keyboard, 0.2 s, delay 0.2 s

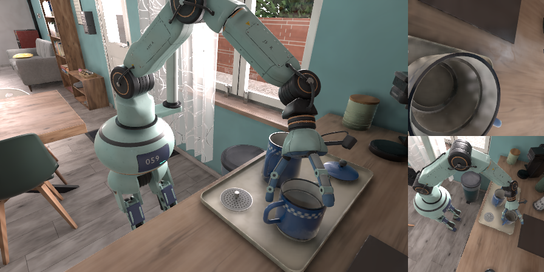R 227 351 374, -1 76 -66, -86 -34 -38, 142, tips 0 -82 147, 71 41 147, -71 41 147. Base. Camera 463, 0 47 88, 100 -1 0

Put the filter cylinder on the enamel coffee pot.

> x9 thumb 0 6 2 middle 7 -4 2
